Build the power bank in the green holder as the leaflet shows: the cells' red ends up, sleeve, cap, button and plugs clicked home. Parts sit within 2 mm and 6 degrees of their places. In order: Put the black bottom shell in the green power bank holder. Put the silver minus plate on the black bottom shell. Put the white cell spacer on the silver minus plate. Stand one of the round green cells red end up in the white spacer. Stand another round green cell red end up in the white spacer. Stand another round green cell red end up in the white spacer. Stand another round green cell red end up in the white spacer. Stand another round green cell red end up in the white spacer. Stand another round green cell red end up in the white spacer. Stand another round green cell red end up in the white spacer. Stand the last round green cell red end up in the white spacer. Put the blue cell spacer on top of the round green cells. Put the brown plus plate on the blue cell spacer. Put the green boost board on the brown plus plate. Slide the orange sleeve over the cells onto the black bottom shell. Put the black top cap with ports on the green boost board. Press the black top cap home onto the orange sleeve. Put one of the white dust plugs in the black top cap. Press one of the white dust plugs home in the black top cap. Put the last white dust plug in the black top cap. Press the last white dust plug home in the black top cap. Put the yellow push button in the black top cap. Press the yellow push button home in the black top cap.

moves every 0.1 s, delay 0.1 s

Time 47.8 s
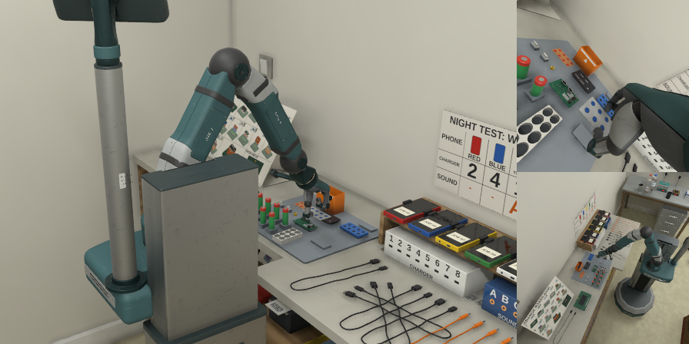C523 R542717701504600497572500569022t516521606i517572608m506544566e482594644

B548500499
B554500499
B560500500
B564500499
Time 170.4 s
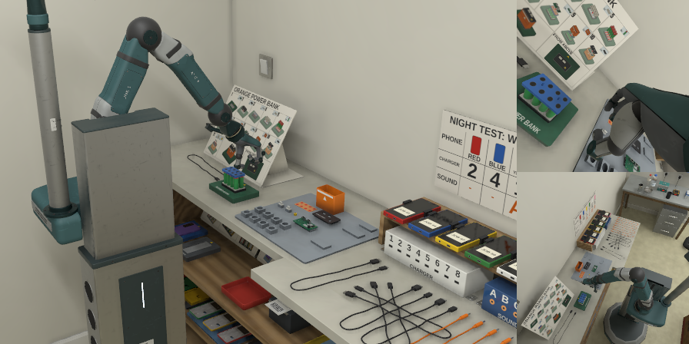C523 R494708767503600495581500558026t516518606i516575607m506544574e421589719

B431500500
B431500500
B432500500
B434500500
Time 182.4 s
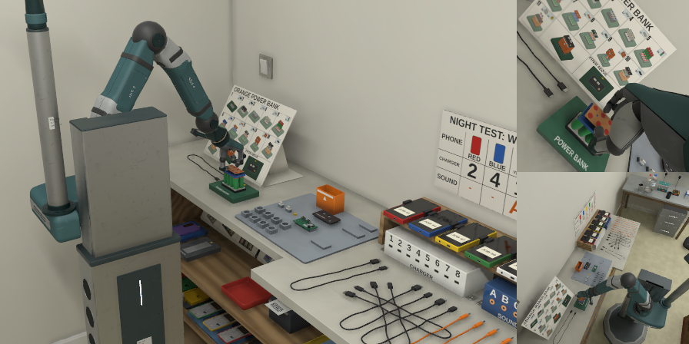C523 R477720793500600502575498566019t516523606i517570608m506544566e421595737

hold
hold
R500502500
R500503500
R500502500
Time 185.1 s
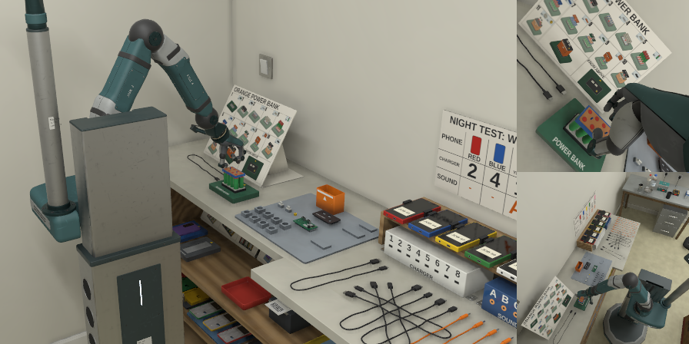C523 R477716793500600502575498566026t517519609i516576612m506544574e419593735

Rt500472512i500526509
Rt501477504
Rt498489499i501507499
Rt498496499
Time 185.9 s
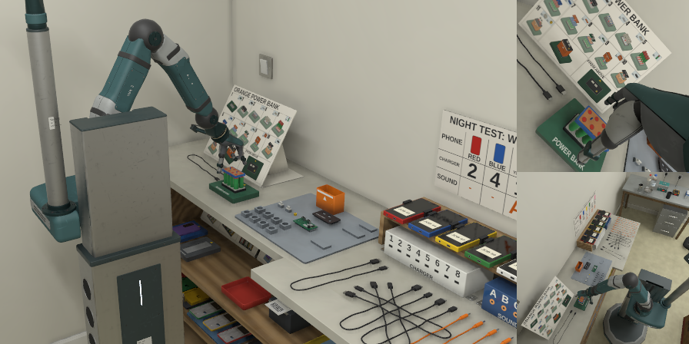C523 R477716793500600502575498566069t516490624i515604624m506544574e418593735

R507463495499501500500t500511500i500488500
R512458491498501500500t500512500i500488500
R521464484496502500500t500514500i500487500
R530474478495503501500t500513500i500488500
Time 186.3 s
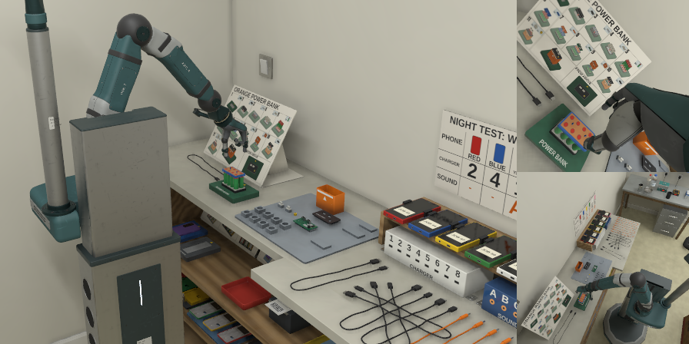C523 R481700790501600500576499565040t515510625i516586625m506544574e412588728

R536488473494503501500t500510500i500488500
R538501471493503501500t500508500i500488500
R537514472494502501500t500508500i500488500
R534525474495502501500t500509500i500489500
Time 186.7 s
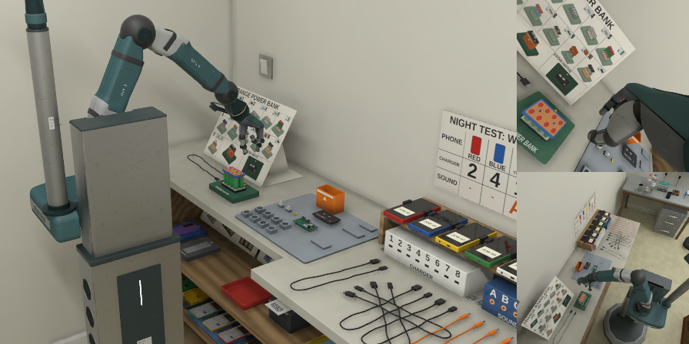C523 R496696779499600491579507561020t515523625i516571626m506544574e415588725

R528535478496502501500t500502499i500497499
R521539483497501501500t501507498i501492498m500500498
R515535487498501500500t500501500i500498500m500500501
R510526491499500500500t500505499i500494499m500500499
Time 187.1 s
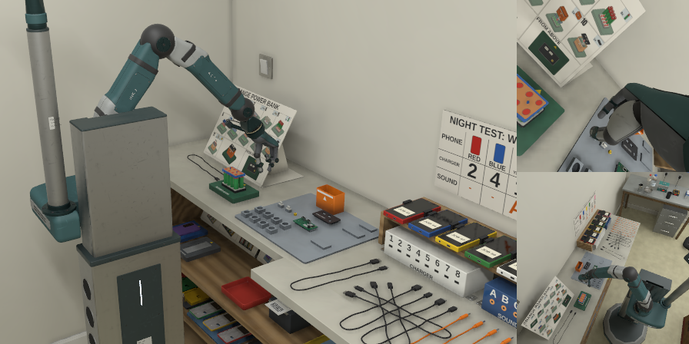C523 R506711771496599485580512558008t516530623i516561624m506544573e428595728

R505514495499500500500t500508498i500492498m500500497
R502504498t499500500i500501500m500500501
Rt500502500i500499500m500500501
Rt500497501i499504501m500500502
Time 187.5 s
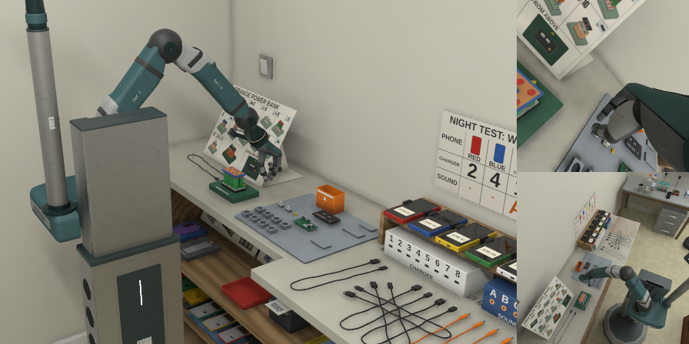C523 R508716769496599484580512558002t515534623i516558624m506543573e433599729

Rt500503499i500497499m500500499 B499500500
Rt500497501i499504501m500500501 B491500500
Rt500502500i500499500m499500500 B477500500
R501500498t501506499i501496499m500500497 B462500499
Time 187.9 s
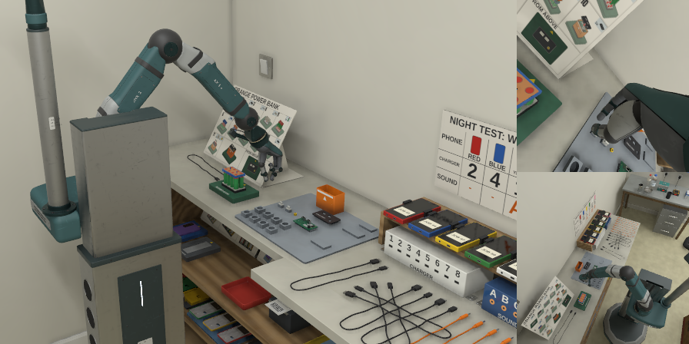C523 R509716767496599484580512558003t515533623i516559624m506543574e434599728

Rt500499501i500502501m500500501 B452500499
B447500499
Rm500500502 B448500500
B454500500
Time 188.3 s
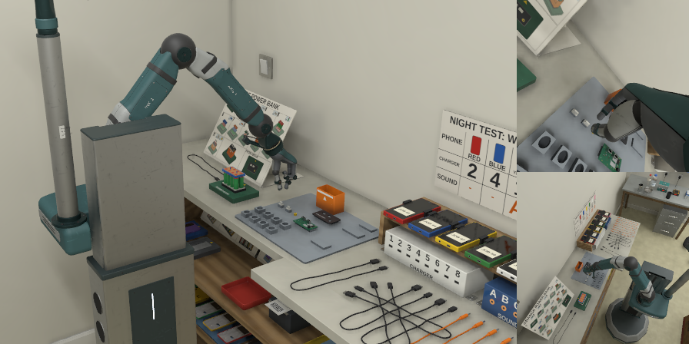C523 R521716749496599485581512558004t515533624i516561625m506543574e444599712

B466500500
B482500499
hold
hold
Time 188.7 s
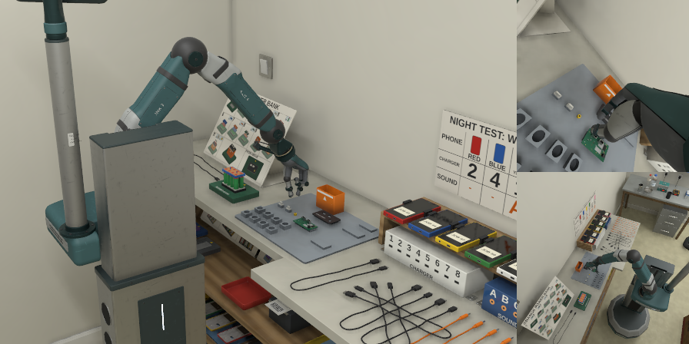C523 R528716739496599485581512558005t515532625i516561626m506543574e452599699

hold
hold
hold
hold
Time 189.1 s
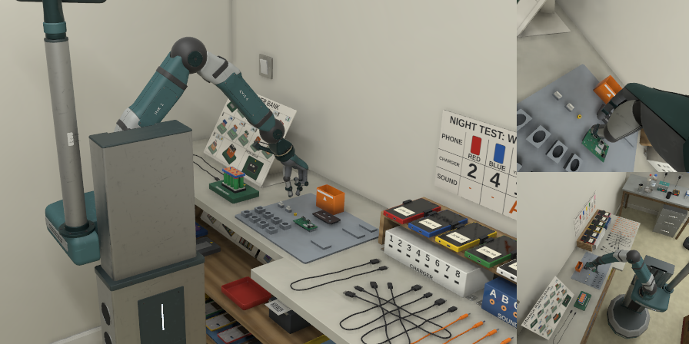C523 R528716739496599485581512558005t515532625i516561626m506543574e452599699

R507504491499501501500
R515509482497501501500
R523513474496501501500
R525515471496502502500
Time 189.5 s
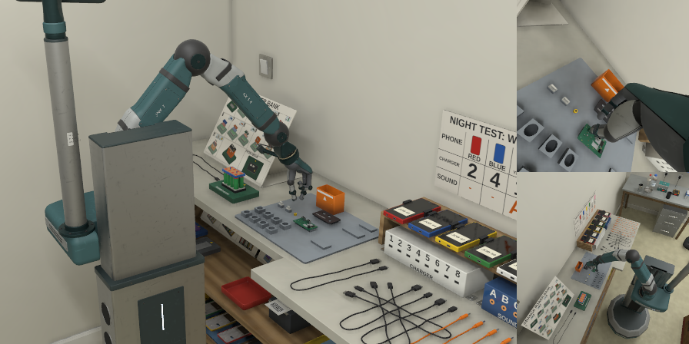C523 R532719734495598482581515557005t515532625i516561626m506543574e455600699

R519517476497502502500
R512517485
R505511493499500500500
R502504497
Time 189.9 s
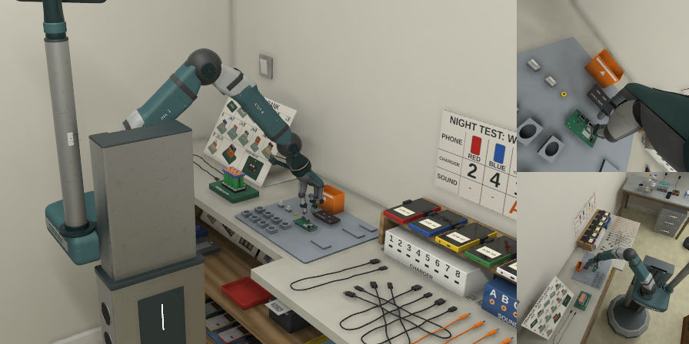C523 R539726726492597478582519554005t515532625i516561626m506543574e463606697

hold
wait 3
R500499499
hold
hold
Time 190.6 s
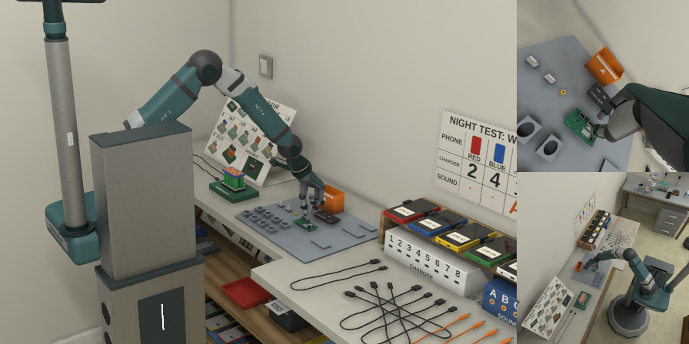C523 R540726725492597478582519554005t515532625i516561626m506543574e463607697

hold
R500502500501499497500
R499504499501499494500
R498504499502499493500
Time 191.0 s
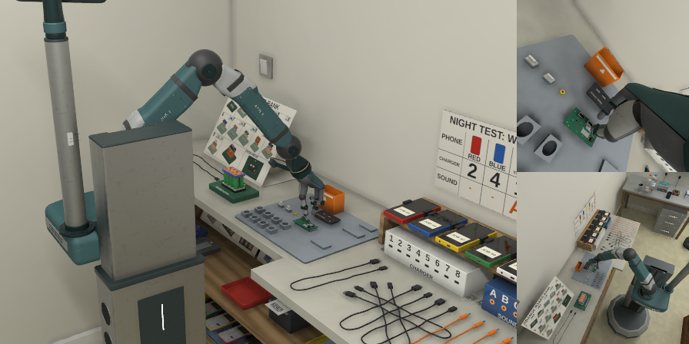C523 R540726725495598479582516555005t515532625i516561626m506543574e463606697

R498504499502499493500
R498505499502499493500
R499505499502499493500
R499507499501499494500
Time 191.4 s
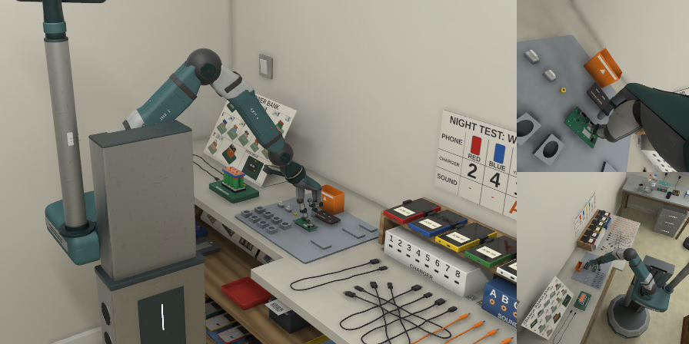C523 R539728725506598482582506557005t515532625i516561626m506543574e463606697

R499508499501499495500
R499510500
R499510500
R500506500
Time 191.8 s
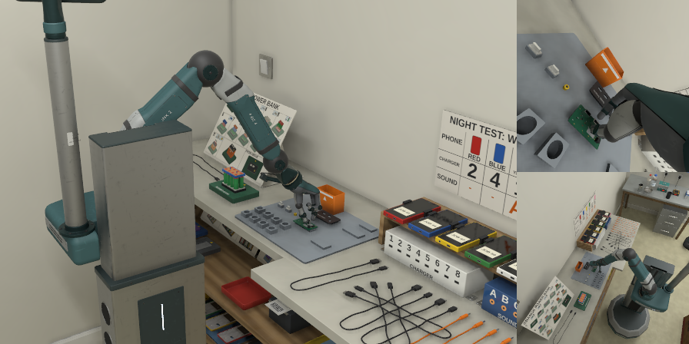C523 R539732725512598483582500557005t515532625i516561626m506543574e464607697

R500502500
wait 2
Rt500506500i500495500
hold
Ri500494500
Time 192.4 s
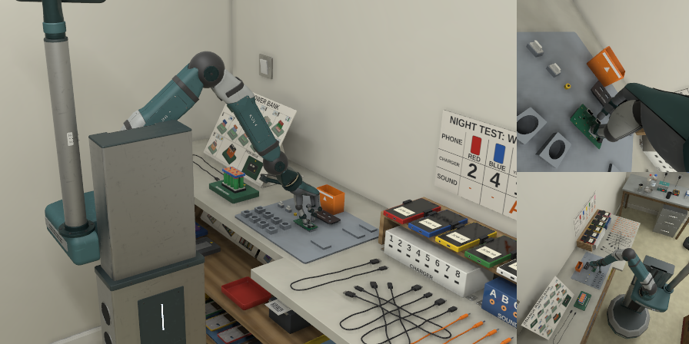C523 R539733724512598483582500557002t514534625i516559626m506543574e464608697

Rt501506500i500497500
Rt501506499i500499499
Rt501507499
Rt501506498i501492498
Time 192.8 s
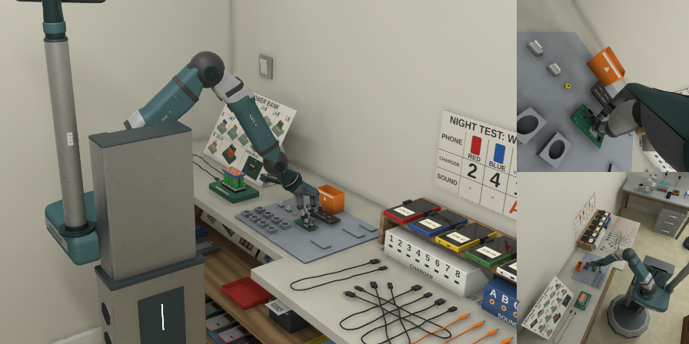C523 R539733724512598483582500557000t514538625i516558626m506543574e464608697

Rt502509496i502486496m500500497
Rt502512495i503482494
Ri503484494m500500497
Rm500500497
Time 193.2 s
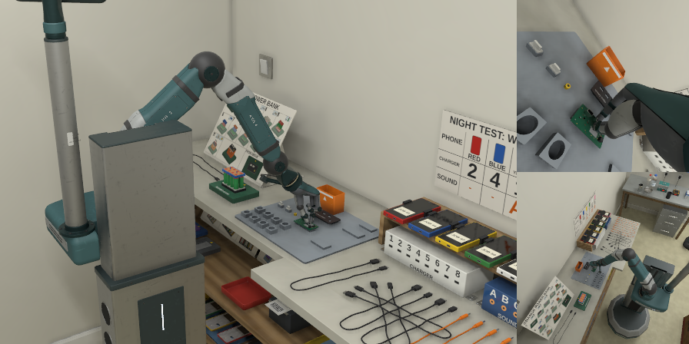C523 R539733725512598483582500557000t514538624i516555626m506544572e465608697

Rm500500497
Ri502486495m500500497
hold
Rt503514496m500500497
R499497500
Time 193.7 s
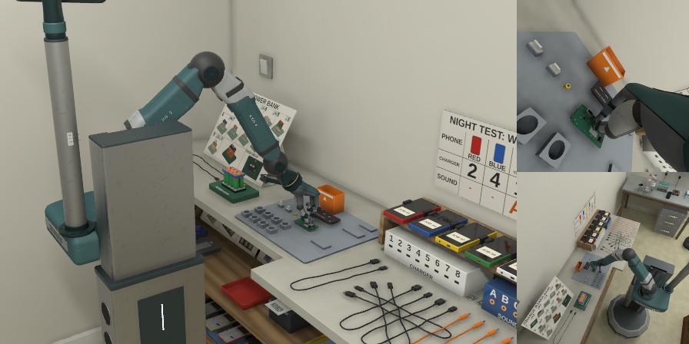C523 R539733725512598483582500557000t514538624i516555626m506544568e465608697

R499489500
R498477499t502512496i502488496m500500497
R495466498t501508497i501492497
R493460498t501506498i501493498m500501498
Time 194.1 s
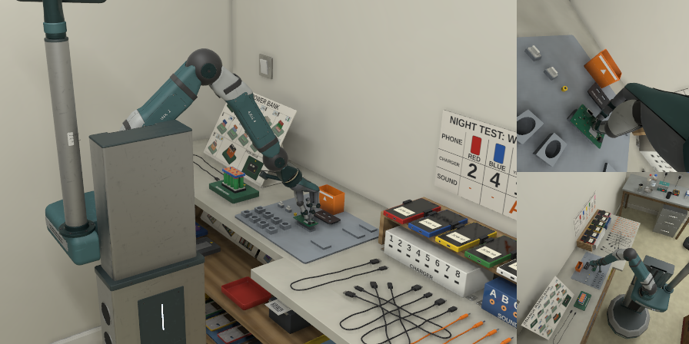C523 R539728724512598483582500557000t514538625i516555626m506544565e462605696

R493457498m500501500
R493462498t502509497i501492497
R495469498t502510497i502491497
R497481499t502509497i502492497m500500499
